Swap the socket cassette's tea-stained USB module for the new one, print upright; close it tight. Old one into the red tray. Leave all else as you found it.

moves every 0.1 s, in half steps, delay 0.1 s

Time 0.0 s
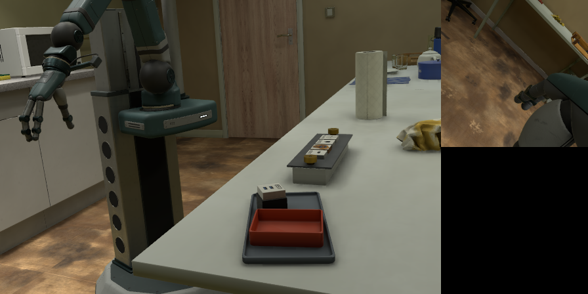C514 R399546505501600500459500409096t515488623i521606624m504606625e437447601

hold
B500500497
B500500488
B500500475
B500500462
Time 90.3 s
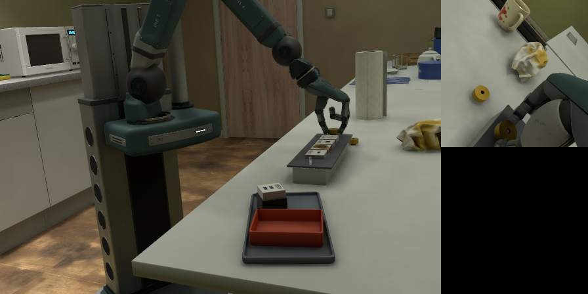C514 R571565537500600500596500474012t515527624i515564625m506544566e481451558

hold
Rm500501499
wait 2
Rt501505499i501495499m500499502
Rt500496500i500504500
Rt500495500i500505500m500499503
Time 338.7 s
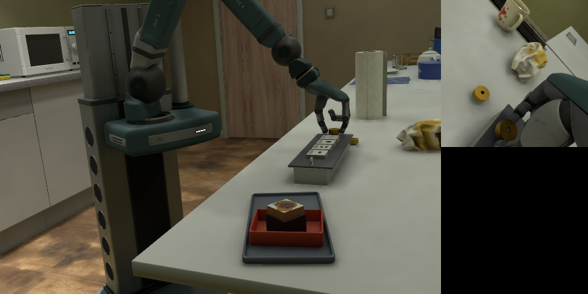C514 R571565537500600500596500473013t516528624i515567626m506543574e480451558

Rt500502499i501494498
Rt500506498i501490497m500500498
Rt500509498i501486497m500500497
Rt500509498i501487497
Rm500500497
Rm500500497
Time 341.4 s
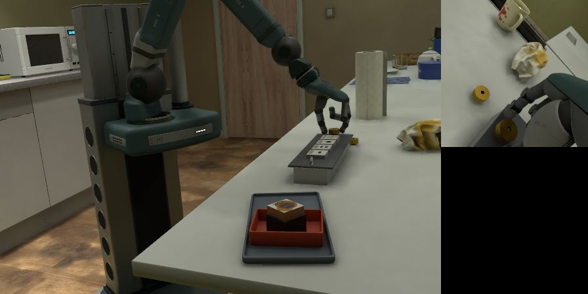C514 R571565537500600500596500473013t501527624i528566626m507545567e480451558

Rt505512499i497489498
Rt509513499i493488497
Rt510507500i494491498
Rm500500501
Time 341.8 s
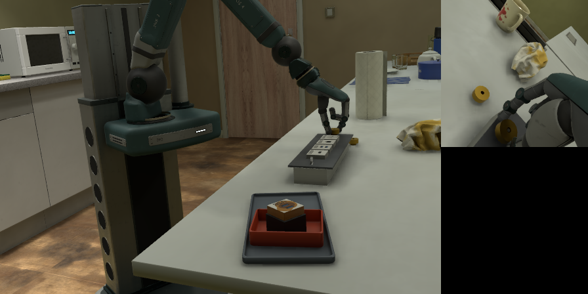C514 R571565537500600500596500473002t501536624i529560626m507545568e480451558

Rt510506499i494491497
Rt510506498i493491496
Rt511506497i493491496
Rt512508497i493491496
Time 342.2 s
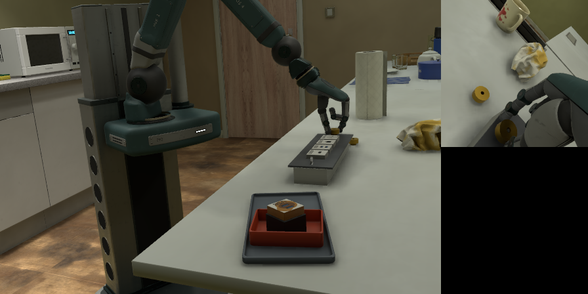C514 R571565537500600500596500473006t505533624i525563626m507545569e480451558

Rt512509497i494490496
Rt511510497i495489497
Ri496488497
Rt504498500i496500500
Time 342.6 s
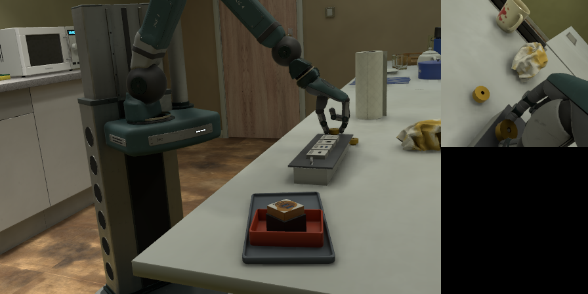C514 R571565537500600500596500473011t512530624i518566626m507545569e480451558

Rt503495500i498503500
Rt502495500i500504500
Rt497496500i504503500
Rt490500500i510500500
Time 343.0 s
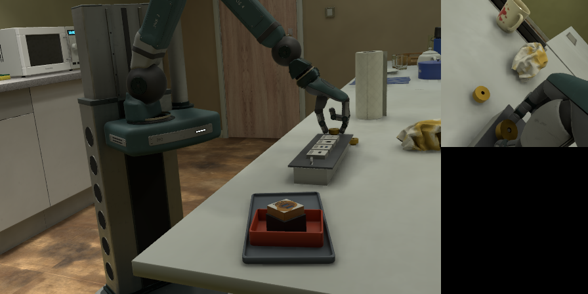C514 R571565537500600500596500473017t515525624i515569626m507545569e480451558

Rt485505500i514495500
Rt485508500i513493500
Rt493509500i507492499
Rt502511499i499490498
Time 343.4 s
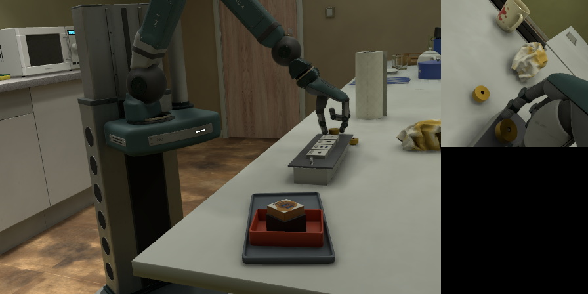C514 R571565537500600500596500473011t499529625i530565626m507545569e480451558

Rt509512499i494488497
Rt511508499
Ri494491497
hold
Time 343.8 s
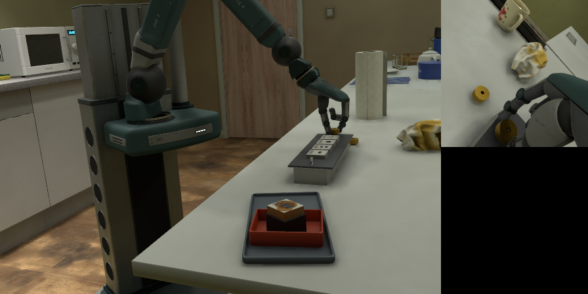C514 R571565537500600500596500473003t502535624i529561626m507545569e480451558

Rt510506499i494491497
Rt511506498i493491496
Rt512507497i492491496
Rt513508497i492491496
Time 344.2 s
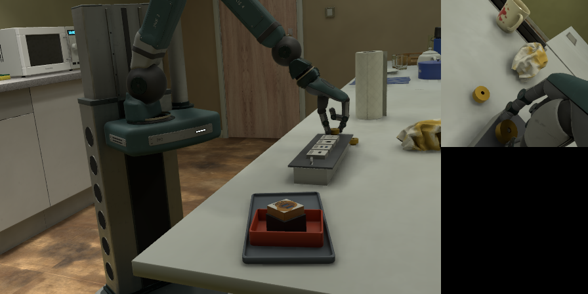C514 R571565537500600500596500474007t504532624i523564626m507545569e480451558

Rt514509498i494490497
Ri496489497
Rt509498501i496500500
Rt507496500i498502500
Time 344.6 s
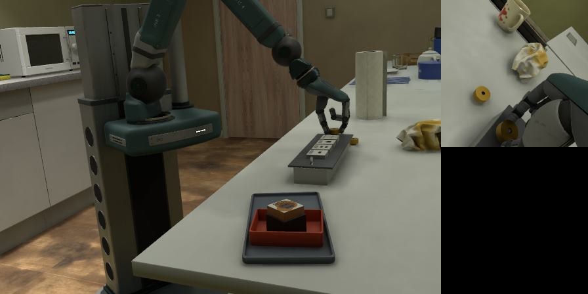C514 R571565537500600500596500474010t509530624i517566626m507545569e480451558

Rt506494500i498504500
Rt501496500i501503500
Rt493498500i507501500
Rt486503500i513497500
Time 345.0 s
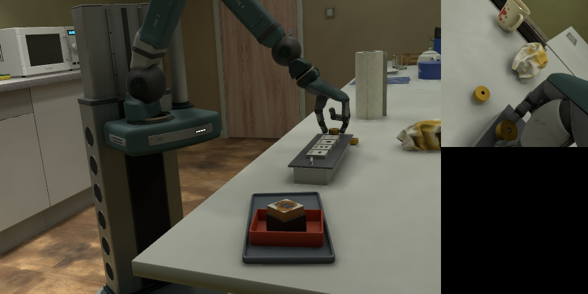C514 R571565537500600500596500473018t515524624i516570626m507545569e480451558

Rt484507500i515493500
Rt490509499i510492499
Rt498510499i502491498
Rt506512499i495489497
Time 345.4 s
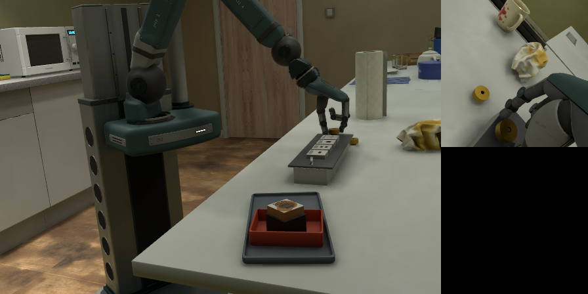C514 R571565537500600500596500473006t499532624i531562625m507545569e480451558

Rt509512499i493488497
Rt509506500i494491498
Rt510505500
Rt510505499i494491497
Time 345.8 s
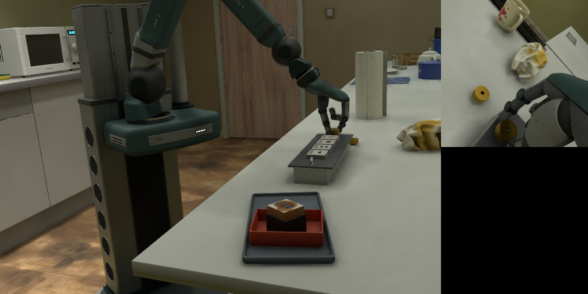C514 R571565537500600500596500473003t502535624i528561626m507545569e480451558

Rt511506498i494491496
Rt512506498i493492497
Rt514506498i493491497
Rt515507498i493491497
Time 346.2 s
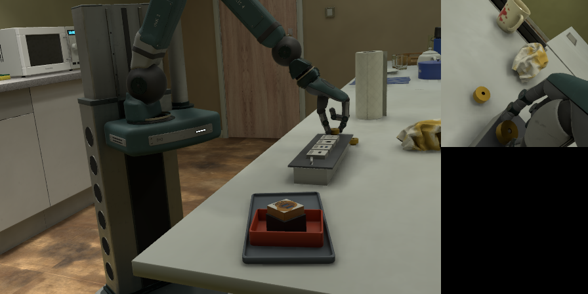C514 R571565537500600500596500474006t503533623i523563626m507545569e480451558

Rt515508498i493490497
Rt514509498
Rt510508498i497491497
Rt509500500i499498499
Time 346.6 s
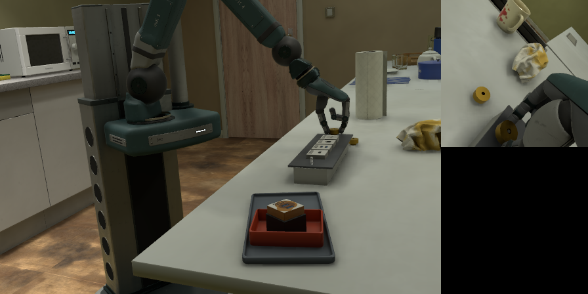C514 R571565537500600500596500474010t508530624i515565626m507545569e481451558

Rt508494501i500505500
Rt508494501
hold
hold
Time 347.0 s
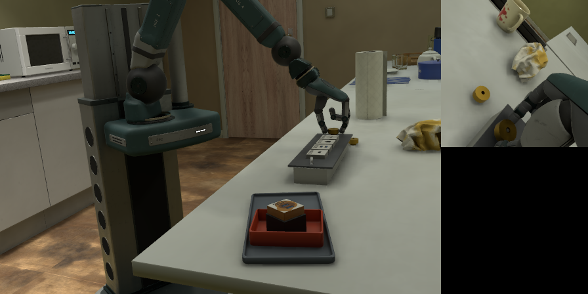C514 R571565537500600500596500473018t516524624i515570626m507545569e480451558

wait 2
Rm500500502
Rt499500500m499499504
hold
Rt500493500i500507499m500499503
Rt500493500m500500502
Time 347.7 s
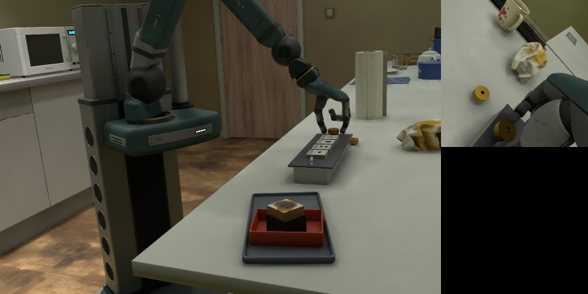C514 R571565537500600500596500473018t515524624i515570626m506544573e480451558

hold
hold
hold
hold
hold
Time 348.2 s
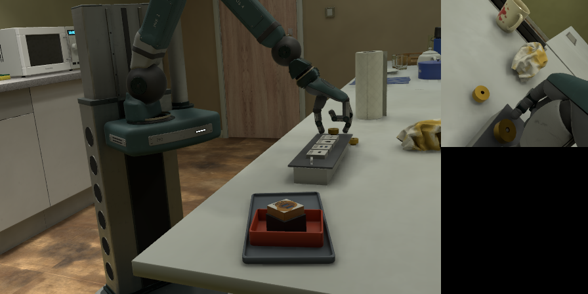C514 R571565537500600500596500473028t515517624i515577625m506544574e480451558

hold
R502482501
R508466505500498500500
R534460521500494500500
R560472536502490501500
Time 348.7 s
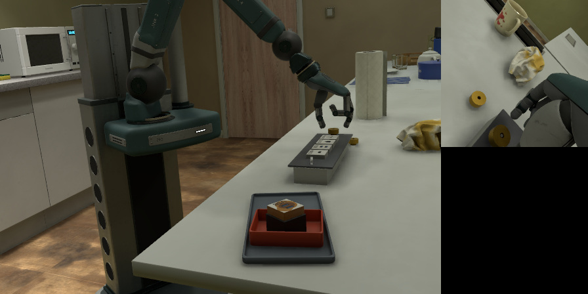C514 R573559538500600500597500475028t515517624i515577625m506544574e479451559

R574494544502488501500
R568516543500488500500
R544532528
R519536515
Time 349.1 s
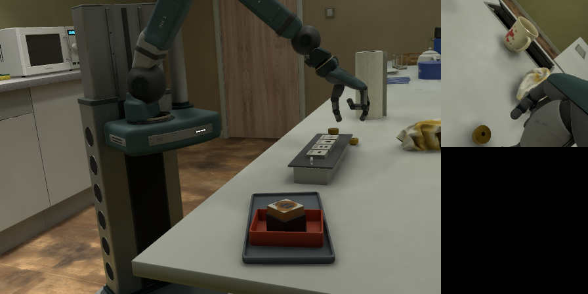C514 R586561546499600500598501482028t515517624i515577625m506544574e488455560

R504522505
R501508503
hold
hold
R497516501
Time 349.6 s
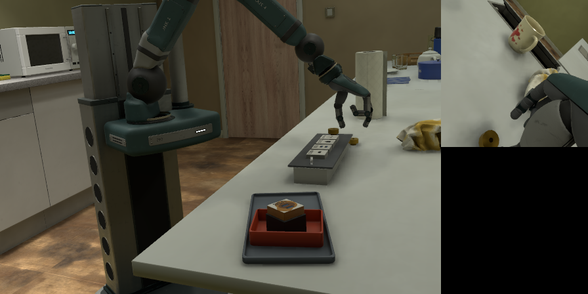C514 R587564547500600500598500482028t515517624i515577625m506544574e490456560

R497532501
R499542502
R499542502
R499536502
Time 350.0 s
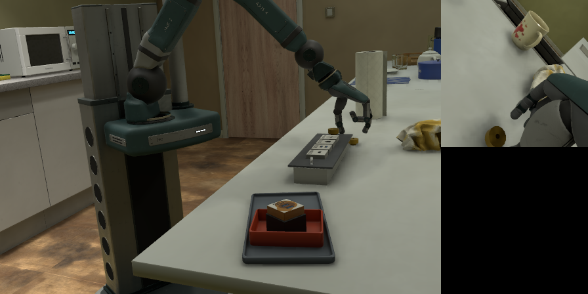C514 R587571547500600501598500482028t515517624i515577625m506544574e494459559

R500530500
R500518500
hold
hold
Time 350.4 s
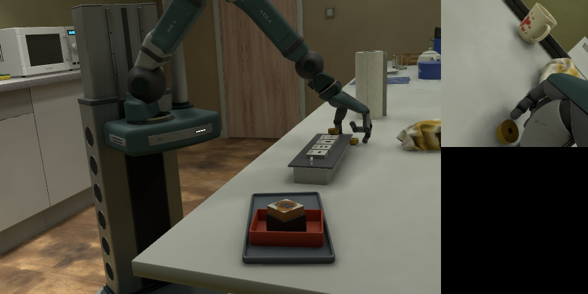C514 R587576547500600501598500482028t515517624i515577625m506544574e497461559

Rt500506500i500496500
hold
Ri500496500
Rt500505500i500496500
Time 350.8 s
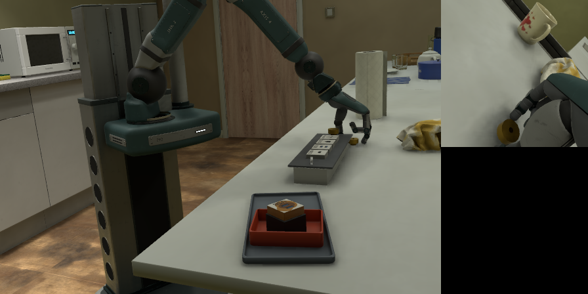C514 R587576547500600501598500482022t515522624i515573625m506544574e496460559

Rt500504500i500496500
Rt500504500
Rt500504500i500496500
Rt500504500
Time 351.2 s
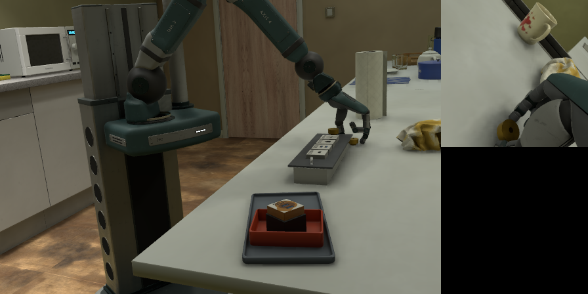C514 R587576547500600501598500482015t515526625i516570625m506544574e496460559

Rt500505500i500497500
Rt500505500i500496500
Rt500502499i500499500
Rt500505498i500495499m500500498
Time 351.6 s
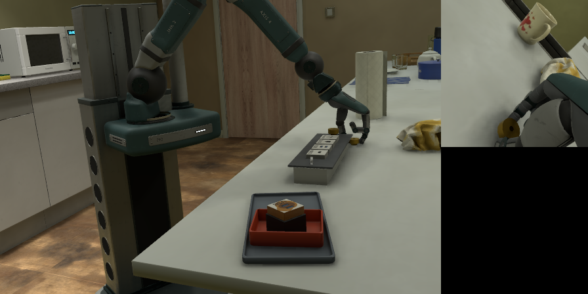C514 R587576547500600501598500482012t515529625i515568626m506544574e496460559

Rt501509497i501491497m500500497
Ri501490497m500500497
R500498500t500509498i501490498m500500497
R500486500m500500497
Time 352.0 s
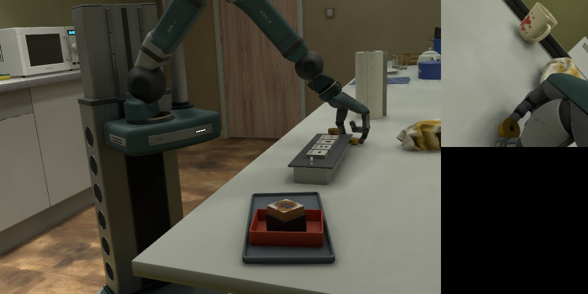C514 R587576547500600501598500482011t515530624i515567625m506544571e496460559

R500472500m500500497
R500458500t501510498m500500497
R500450500
R500454500m500500497
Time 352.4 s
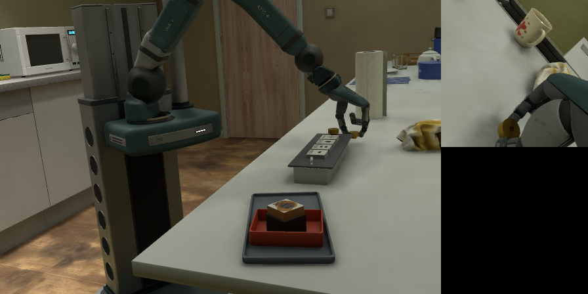C514 R587568547500600501598500482011t515530624i515567625m506544568e492458559

R500466500
R500482500m500500497
hold
hold
